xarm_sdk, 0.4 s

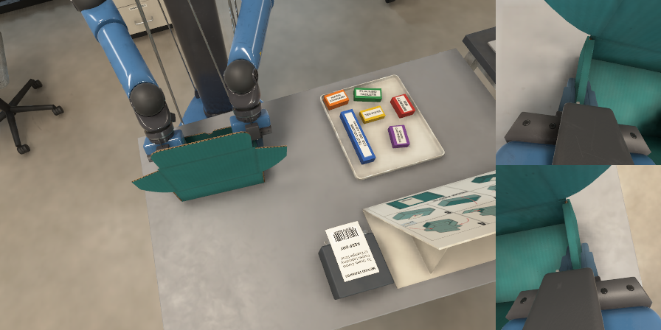R 477 -121 29, 50 1 -87, 1 -100 0, 13. L 474 98 34, 50 0 -87, 2 -100 1, 14. Base. Camera 862 73 805, -43 0 -90, 19 98 -10
right.set_servo_cartesian([476.8, -120.8, 29.2, 179.8, -30.0, 0.9])
right.set_gripper_position(118)
left.set_servo_cartesian([474.1, 98.4, 33.6, 179.4, -29.8, 1.4])
left.set_gripper_position(125)
base.move(0.0, 0.0, 0.0)

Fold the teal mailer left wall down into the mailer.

right.set_servo_cartesian([476.8, -119.7, 26.0, 179.9, -30.0, 1.3])
right.set_gripper_position(32)
left.set_servo_cartesian([475.2, 99.2, 31.3, 180.3, -29.7, 1.5])
left.set_gripper_position(76)
base.move(0.0, 0.1, 0.0)
